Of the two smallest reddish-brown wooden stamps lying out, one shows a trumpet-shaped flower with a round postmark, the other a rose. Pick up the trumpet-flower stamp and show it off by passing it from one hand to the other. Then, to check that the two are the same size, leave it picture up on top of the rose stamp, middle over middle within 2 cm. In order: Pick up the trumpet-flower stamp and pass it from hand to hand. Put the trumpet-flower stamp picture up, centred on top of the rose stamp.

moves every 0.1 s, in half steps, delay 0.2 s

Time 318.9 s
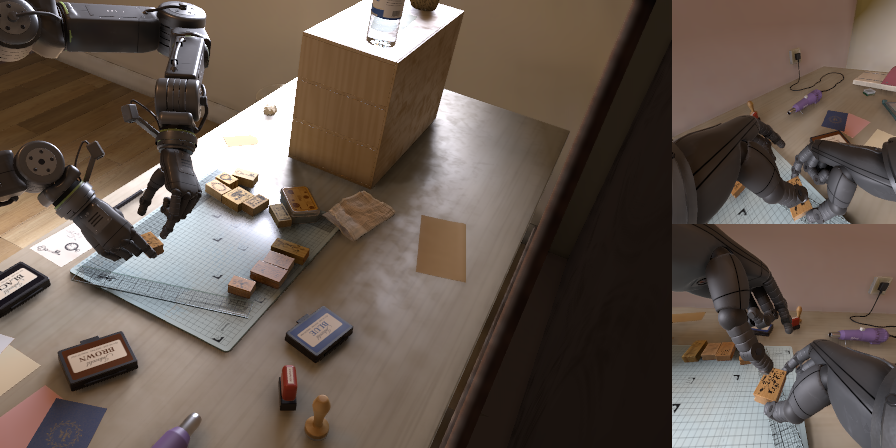C536 R445672452545580540567500426023t513514605i514563605m505537554r492534550l482533545e348638407 L450659452462586465433500574037t513495604i513427605m505463562r492466555l482467550e439622559

R483482475500502500500
hold
hold
R496498498500500500500t502521495r500501499l500501499
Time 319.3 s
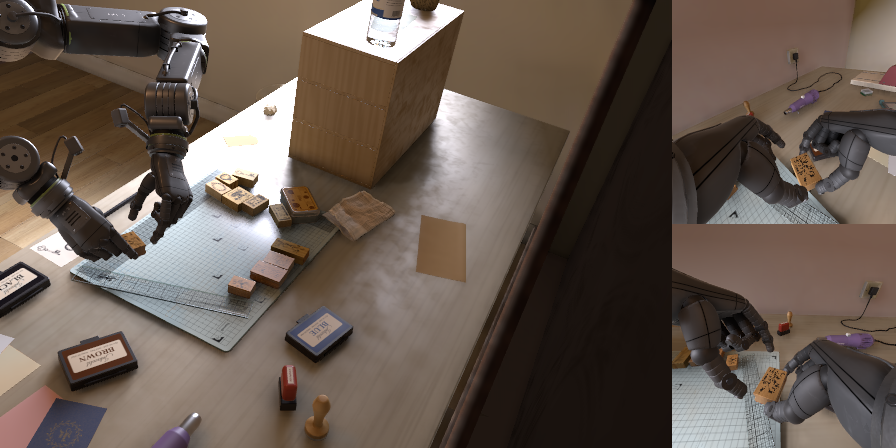C536 R441667445545580540567500426024t513514605i513563605m505538553r492535548l482534544e343635401 L448660450462586465433501574037t513495604i513427605m505463562r492466555l482467550e440624558

hold
hold
L495504498498500504500
L493512497496502505500
L489520495493502506500
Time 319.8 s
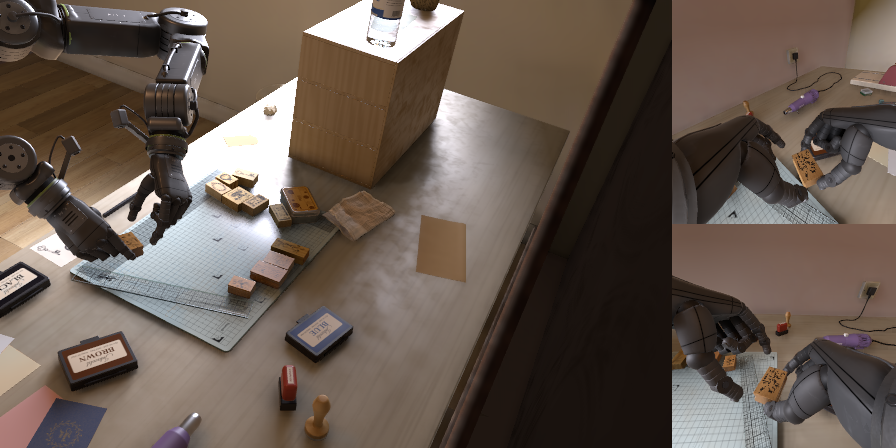C536 R440667444545580540567500425023t513514605i512563605m505538553r492535547l482535543e342634400 L447660450462586465433500575037t513495604i513427605m505463562r492466555l482467550e440624558

L485524493494502504500
L486524492
L486522492t500496500i500504500
L488518492t500494500i500506500
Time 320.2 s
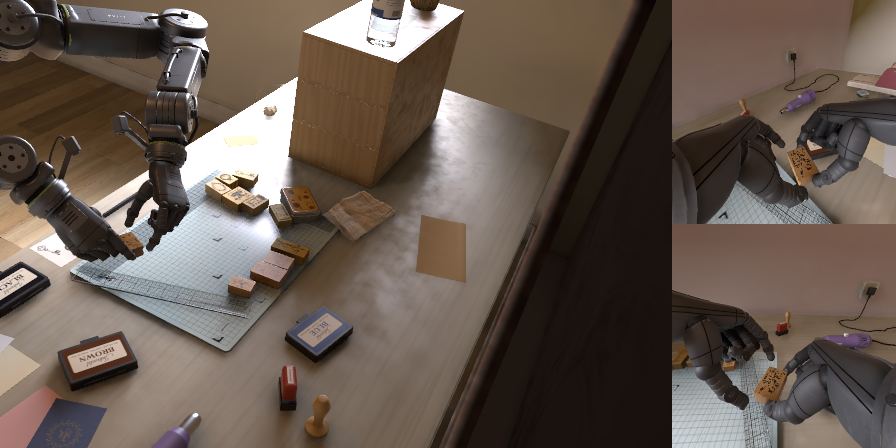C536 R440667444545580540567500425023t513514605i512563605m505538553r492535547l482535543e342634400 L446663449459584463434501575037t513495604i513427605m505463562r492466555l482467550e440625558

L490514493i500506500
Lt500496500i500506500
L495504498t500496500i500505500
Li500505500
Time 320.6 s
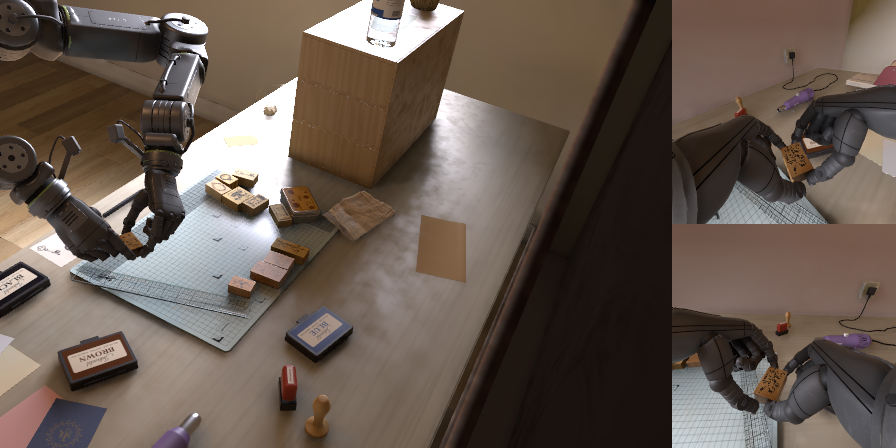C536 R440667444545580540567500425023t513514605i512563605m505538553r492535547l482535543e342634401 L445666448459583463434501575029t513490604i513432605m505463562r492466555l482467550e440627557

Lt500496500i499500500
Lt499500500i500501500
Lt500493499i501508499m500500499r500500499l501500499
Lt501486498i502516497m500500497r500500497l501500498
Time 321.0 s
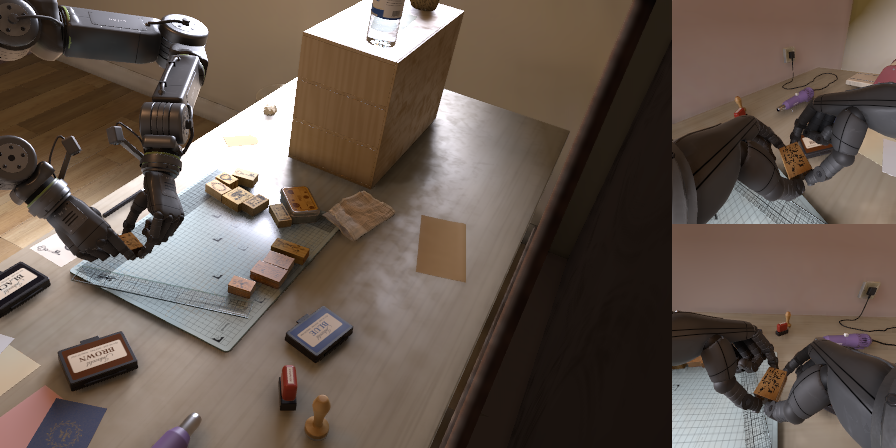C536 R440667444545580540567500425023t513514605i512563605m505538553r492535547l482535543e342635401 L444667447459583463434501575026t513487605i512435605m505463562r492466555l482467550e440628557

Lt501481496i502520495
Li502519496m500500497l501500498
Lt501480496i502520496m500500497r500500498l500500498
Rt501515497i502484497 Lr500500498
Rt500505499i501495499 Lm500500497r500500498l500500498
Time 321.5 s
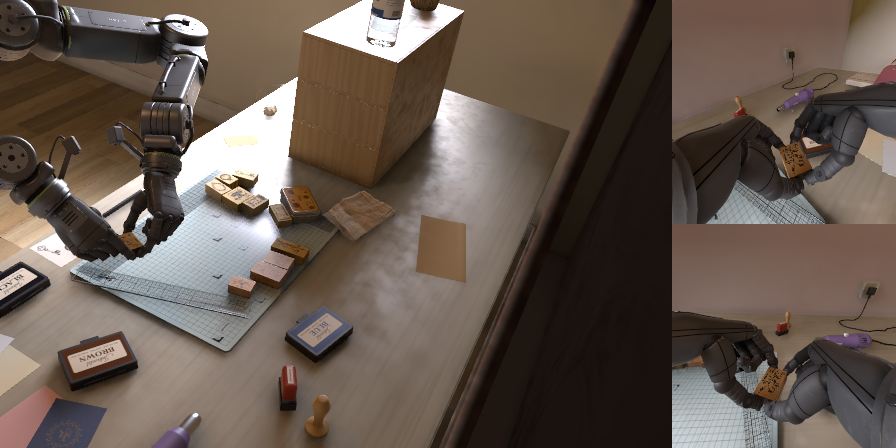C536 R440667444545580540567500425023t513514605i512563605m505538553r492535547l482535543e342635401 L444667447459583463434501575023t513486604i513437605m505463559r492466553l483467548e440628557

Rt500499500i500501500 Lt502480496i503520495r500500498
Rt500499500i500501500
Rt500499500i500502500 Lm500500498r500500498l500499498
Rt500498500i500502500
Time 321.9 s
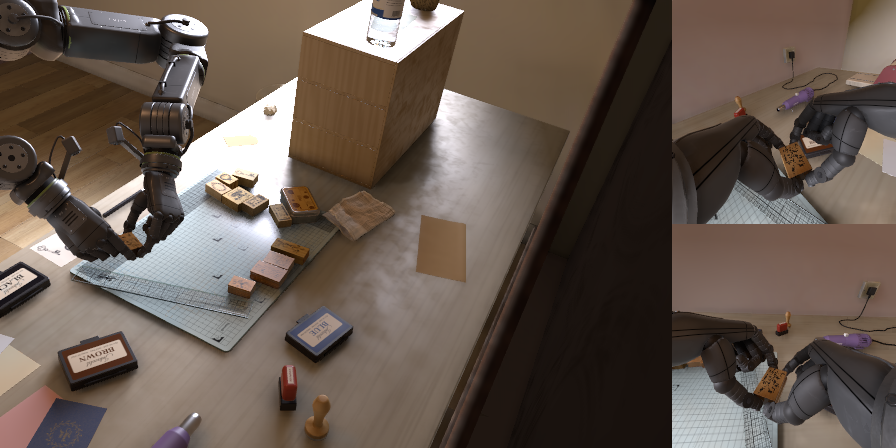C536 R440667444545580540567500425026t513512604i512564605m505538553r492535547l482535543e342635401 L444667447459583463434501575023t512486604i513437605m505463556r492466550l482467546e440628557

Rt500495500i500506500m500500502r500500501l500500501
Rt500495500m500499505r500498503 Li501520495m500499498r500499499l500499499
Rt500497500m500498506r500499505l500498504
Ri500501500m500499506l500499503
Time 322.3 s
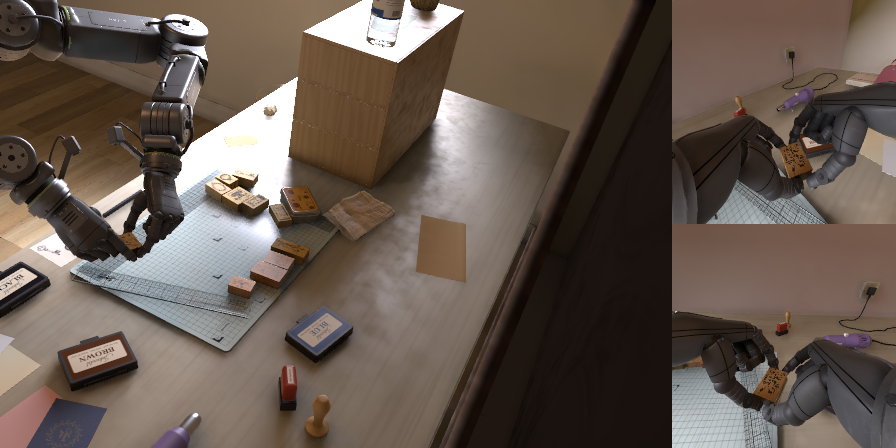C536 R440667444545580540567500425031t513509605i512568605m505538553r492535548l482535543e342634401 L444667447459583463434501575023t512486604i514437606m505463554r492466549l482466544e440628557

R496496498t500498500i500503500m500500505r500500502l501498505
R491488496r500500502 Lr499499499l500500499
R485478489l501499503 L499498502
R477464483m500500501r500500502 L511500505500494500500
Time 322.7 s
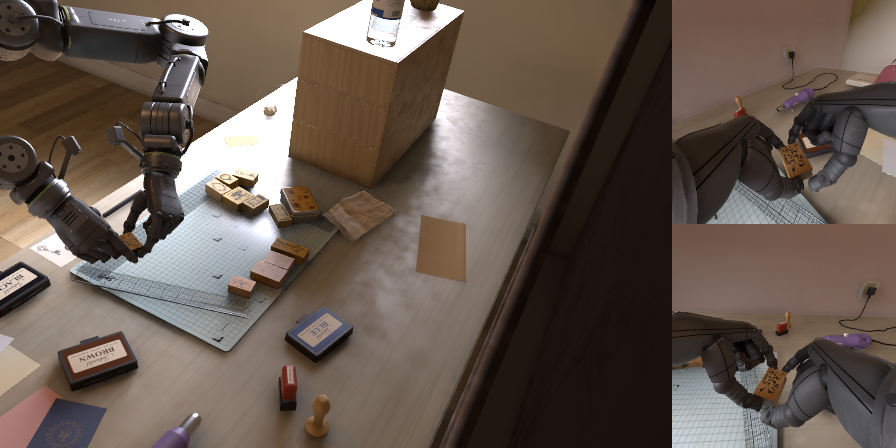C536 R440667444545580540567500425035t513507605i512572605m505536561r492534552l482533548e342634400 L444667447459583463434501575024t513486604i512437605m505462553r492465548l482465544e440628557

R472452479r500500502 L526502510500484500500
R472446479 L552508517502472501500
R473448481e484480482 L573514524503464499500
R479458484 L590524529504456500500
